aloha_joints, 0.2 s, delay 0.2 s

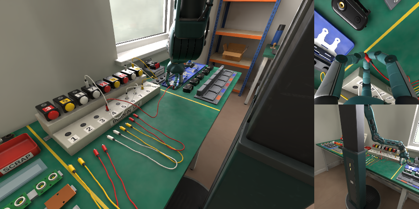R joints 54 10 71 -18 -45 -151, 306 -349 50, 0 1 -100, -27 96 1, 12, tips 0 -14 151, 13 7 152, -12 7 152. Torso joints 830. Base. Camera -50 304 442, 48 -66 -58, -80 -60 2
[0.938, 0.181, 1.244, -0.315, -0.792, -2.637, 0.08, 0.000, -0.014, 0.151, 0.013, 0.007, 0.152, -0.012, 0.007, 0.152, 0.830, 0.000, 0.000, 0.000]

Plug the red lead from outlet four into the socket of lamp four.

[0.823, 0.063, 1.685, -0.294, -1.190, -2.642, 0.00, 0.000, -0.013, 0.151, 0.008, 0.004, 0.150, -0.008, 0.004, 0.150, 0.830, 0.000, 0.000, 0.000]
